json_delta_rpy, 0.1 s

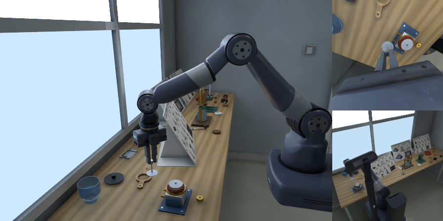R 595 171 969, 1 -1 -100, -71 -70 0, 12. Base. Camera 302 924 1420, 28 -91 -31, -96 -28 -4

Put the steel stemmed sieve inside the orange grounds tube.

{"arm": {"position": {"x": -8.3, "y": -5.6, "z": 15.9}, "grip": 0.00}}
